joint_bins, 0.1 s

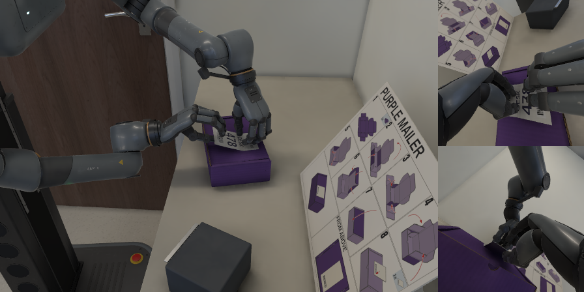R joints -9 12 -47 78 -120 -55 130, 458 4 885, 87 1 -50, 50 1 87, 23, tips 17 25 123, 25 63 125, 6 64 124, -14 64 121. L joints 36 29 -58 92 44 -63 5, 527 12 863, -13 18 -98, -56 80 22, 16, tips 17 -29 124, 25 -61 124, 6 -63 124, -14 -65 121. Torso joints 769. Base. Camera 445 -754 1394, 2 81 -59, 100 -4 -2

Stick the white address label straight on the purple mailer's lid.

122 123 133 137 139 143 110 61 128 128 128 128 128 128 128 128 128 128 128 128 128 128 128 128 128 128 128 74 128 128 128 128 128 128 128 128 128 128 128 128 128 128 128 128
